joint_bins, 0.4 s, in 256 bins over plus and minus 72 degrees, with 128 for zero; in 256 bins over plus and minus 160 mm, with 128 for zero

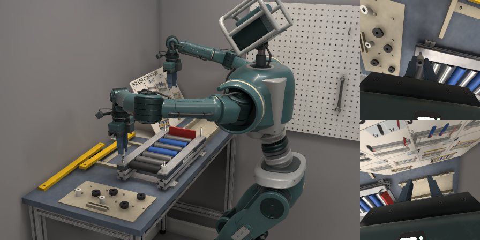R joints 91 48 -74 75 -95 106 27, 540 -342 1020, 0 -1 -100, -2 -100 1, 38. L joints 104 52 -110 101 -83 80 46, 466 262 926, -1 0 -100, -1 -100 0, 19. Torso joints 363. Base. Camera -318 1537 1586, 37 -86 -34, -92 -40 1

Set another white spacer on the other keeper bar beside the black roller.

128 128 128 128 128 128 128 88 126 128 127 128 127 126 128 0 128 128 128 128
